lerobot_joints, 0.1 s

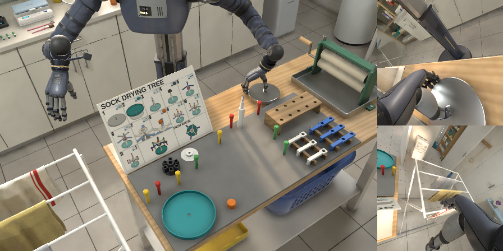R joints 35 38 -25 116 33 -94 35, 546 -239 1129, 0 0 -100, 100 0 0, 96, tips 15 -12 123, 21 106 124, 4 106 125, -13 107 122, -28 104 102. L joints -53 21 43 111 69 -90 -133, 92 454 887, 15 19 -97, 16 96 21, 72, tips 14 -6 125, 21 -93 125, 3 -92 125, -12 -88 121, -27 -90 109. Torso joints 870. Base. Camera 1438 382 1984, -69 -14 -71, -15 99 -5
{"right_j1.pos": 34.6, "right_j2.pos": 38.3, "right_j3.pos": -25.1, "right_j4.pos": 115.5, "right_j5.pos": 33.0, "right_j6.pos": -93.9, "right_j7.pos": 34.7, "right_grip.pos": 100, "right_thumb_x.pos": 15.0, "right_thumb_y.pos": -12.1, "right_thumb_z.pos": 123.1, "right_index_x.pos": 21.1, "right_index_y.pos": 105.7, "right_index_z.pos": 124.2, "right_middle_x.pos": 4.0, "right_middle_y.pos": 106.3, "right_middle_z.pos": 125.3, "right_ring_x.pos": -12.5, "right_ring_y.pos": 106.7, "right_ring_z.pos": 121.6, "right_little_x.pos": -28.2, "right_little_y.pos": 104.4, "right_little_z.pos": 102.2, "left_j1.pos": -53.0, "left_j2.pos": 21.3, "left_j3.pos": 43.4, "left_j4.pos": 110.9, "left_j5.pos": 69.2, "left_j6.pos": -90.1, "left_j7.pos": -133.1, "left_grip.pos": 75, "left_thumb_x.pos": 14.4, "left_thumb_y.pos": -5.6, "left_thumb_z.pos": 124.9, "left_index_x.pos": 20.7, "left_index_y.pos": -93.2, "left_index_z.pos": 125.3, "left_middle_x.pos": 3.5, "left_middle_y.pos": -92.1, "left_middle_z.pos": 125.4, "left_ring_x.pos": -12.2, "left_ring_y.pos": -87.6, "left_ring_z.pos": 121.2, "left_little_x.pos": -27.4, "left_little_y.pos": -89.6, "left_little_z.pos": 108.8, "t1.pos": 870.2, "forward.pos": 0.0, "left.pos": 0.0, "turn_left.pos": 0.0}

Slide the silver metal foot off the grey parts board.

{"right_j1.pos": 34.4, "right_j2.pos": 38.5, "right_j3.pos": -24.8, "right_j4.pos": 115.7, "right_j5.pos": 33.2, "right_j6.pos": -93.7, "right_j7.pos": 34.6, "right_grip.pos": 100, "right_thumb_x.pos": 14.9, "right_thumb_y.pos": -12.0, "right_thumb_z.pos": 123.1, "right_index_x.pos": 21.1, "right_index_y.pos": 105.6, "right_index_z.pos": 124.3, "right_middle_x.pos": 3.9, "right_middle_y.pos": 106.3, "right_middle_z.pos": 125.3, "right_ring_x.pos": -12.6, "right_ring_y.pos": 106.7, "right_ring_z.pos": 121.6, "right_little_x.pos": -28.2, "right_little_y.pos": 104.3, "right_little_z.pos": 102.2, "left_j1.pos": -53.3, "left_j2.pos": 19.7, "left_j3.pos": 43.1, "left_j4.pos": 112.5, "left_j5.pos": 68.1, "left_j6.pos": -92.1, "left_j7.pos": -132.0, "left_grip.pos": 60, "left_thumb_x.pos": 18.3, "left_thumb_y.pos": -40.8, "left_thumb_z.pos": 119.9, "left_index_x.pos": 19.9, "left_index_y.pos": -68.3, "left_index_z.pos": 124.4, "left_middle_x.pos": 4.2, "left_middle_y.pos": -81.9, "left_middle_z.pos": 125.1, "left_ring_x.pos": -12.2, "left_ring_y.pos": -87.1, "left_ring_z.pos": 121.2, "left_little_x.pos": -27.5, "left_little_y.pos": -89.6, "left_little_z.pos": 108.8, "t1.pos": 870.1, "forward.pos": 0.0, "left.pos": 0.0, "turn_left.pos": 0.0}
